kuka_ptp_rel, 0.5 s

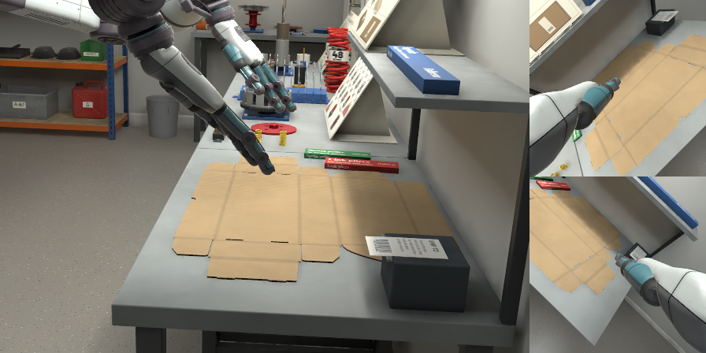R joints -13 127 27 111 91 -40 36, 703 -338 937, -20 -7 -98, 95 22 -21, 34, tips 72 128 91, 38 175 123, 6 190 125. L joints 94 50 -58 109 61 -87 37, 733 208 928, -20 6 -98, -95 22 21, 32, tips 72 -128 92, 37 -171 127, 7 -190 126. Torso joints 389. Base. Camera 867 -1323 1221, -3 96 -29, 100 5 4

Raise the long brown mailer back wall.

R: PTP_REL {A1 -19.40, A2 14.85, A3 10.51, A4 -19.90, A5 13.37, A6 0.47, A7 -13.28}
R: GRIP(33.9)
R: SET_index({index_x -0.7, index_y -0.3, index_z 0.3})
L: PTP_REL {A1 -0.87, A2 -2.80, A3 -0.84, A4 -22.10, A5 5.07, A6 5.97, A7 -23.58}
L: GRIP(32.4)
L: SET_index({index_x -0.4, index_y 1.5, index_z 1.4})
